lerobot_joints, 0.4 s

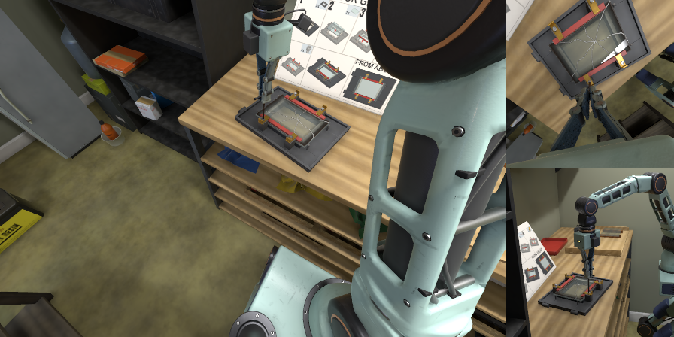R joints -45 25 1 79 -1 76 76, 402 380 1021, 0 -1 -100, -50 -87 1, 4. Torso joints 271. Base. Head 30 58. Camera -21 170 1392, 46 27 -85, 51 -86 0
{"j1.pos": -45.0, "j2.pos": 25.4, "j3.pos": 1.2, "j4.pos": 79.1, "j5.pos": -1.1, "j6.pos": 75.6, "j7.pos": 76.2, "grip.pos": 3, "t1.pos": 270.9, "forward.pos": 0.0, "left.pos": 0.0, "turn_left.pos": 0.0, "pan.pos": 30.4, "tilt.pos": 58.1}

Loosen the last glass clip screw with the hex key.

{"j1.pos": -38.8, "j2.pos": 26.0, "j3.pos": 10.2, "j4.pos": 78.7, "j5.pos": -4.9, "j6.pos": 76.1, "j7.pos": 30.2, "grip.pos": 0, "t1.pos": 270.8, "forward.pos": 0.0, "left.pos": -0.1, "turn_left.pos": 0.0, "pan.pos": 30.4, "tilt.pos": 58.1}
